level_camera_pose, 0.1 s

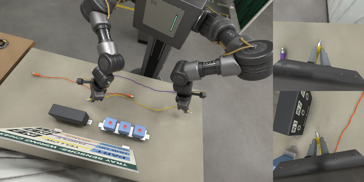R -154 694 305, -35 93 -13, -29 2 96, 13. L 375 693 264, 44 86 -26, -46 -3 -89, 13. Base. Camera 759, 11 88 47, 99 -13 0
R462674326465593487471502596013 L594673316544586474454497411013 B500500500

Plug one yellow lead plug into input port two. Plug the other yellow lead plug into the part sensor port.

R458671326469593480458505590000 L584671315536586464439493421000
